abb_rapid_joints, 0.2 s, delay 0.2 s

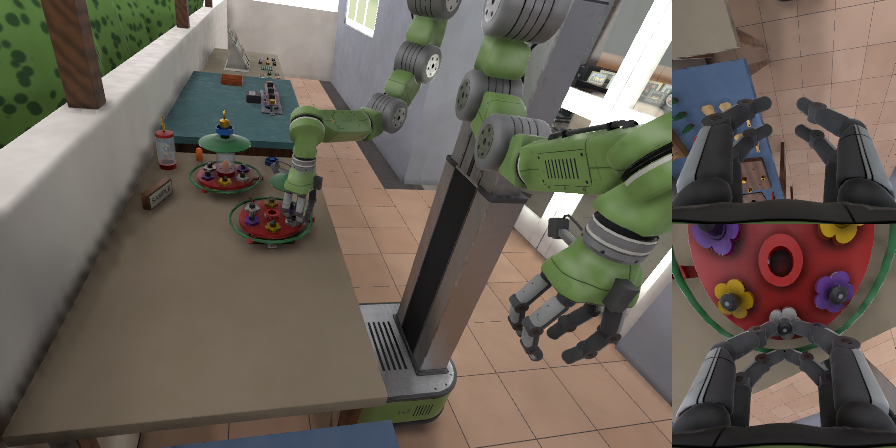R joints -36 2 24 72 139 120 -63, 422 49 76, 0 0 -100, -54 -84 0, 14, tips 18 -14 146, 18 17 147, -18 7 144, -18 -7 144. L joints 78 -6 72 50 66 -155 -21, 175 630 269, 0 0 -100, -99 16 0, 27, tips 18 21 146, 18 -22 146, -18 -22 146, -18 22 146. Torso joints 840. Base. Camera 544 878 611, -22 -81 -54, -97 18 13
T_ROB_R: MoveAbsJ [-35.6,2.0,23.6,72.0,139.0,120.3,-63.0], vmax, fine, tool0;
T_ROB_R: g_MoveTo 14.4;
T_ROB_R: Set_thumb [18.4,-13.8,146.4];
T_ROB_R: Set_index [18.4,16.6,146.6];
T_ROB_R: Set_middle [-18.4,7.1,144.3];
T_ROB_R: Set_ring [-18.4,-6.9,144.3];
T_ROB_L: MoveAbsJ [77.8,-6.5,72.1,50.0,66.4,-155.0,-21.0], vmax, fine, tool0;
T_ROB_L: g_MoveTo 27.0;
T_ROB_L: Set_thumb [18.4,21.2,146.4];
T_ROB_L: Set_index [18.4,-21.8,146.4];
T_ROB_L: Set_middle [-18.4,-21.8,146.4];
T_ROB_L: Set_ring [-18.4,21.8,146.4];
Set_torso [840.3];
Set_base [0.0,0.0,0.0];

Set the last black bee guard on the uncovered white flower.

T_ROB_R: MoveAbsJ [-35.5,2.7,22.4,76.5,135.3,126.5,-66.7], vmax, fine, tool0;
T_ROB_R: g_MoveTo 25.9;
T_ROB_R: Set_thumb [18.4,-20.4,146.0];
T_ROB_R: Set_index [18.4,22.0,146.1];
T_ROB_R: Set_middle [-18.4,17.0,144.8];
T_ROB_R: Set_ring [-18.4,-16.8,144.8];
T_ROB_L: MoveAbsJ [64.4,-15.7,83.3,45.8,62.2,-149.4,-26.8], vmax, fine, tool0;
T_ROB_L: g_MoveTo 12.5;
T_ROB_L: Set_thumb [18.4,13.1,146.4];
T_ROB_L: Set_index [18.4,-14.1,146.5];
T_ROB_L: Set_middle [-18.4,-14.1,146.5];
T_ROB_L: Set_ring [-18.4,14.1,146.4];
Set_base [-0.2,0.0,0.0];
